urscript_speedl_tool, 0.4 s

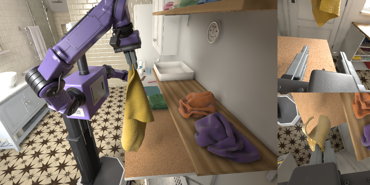R -27 170 545, 19 96 19, 98 -18 -9, 7. L -20 599 842, -12 17 -98, -99 0 12, 60. Base. Camera 1647, -2 47 88, 100 3 0

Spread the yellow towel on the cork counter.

speedl(in_tool([0.015, 0.005, 0.004, 0.09, 0.08, -0.43]), a=5) # right
rq_move(244) # right
speedl(in_tool([0.048, 0.003, 0.064, -0.12, 0.02, 0.03]), a=5) # left
rq_move(93) # left
set_base([0.000, 0.000, 0.000])
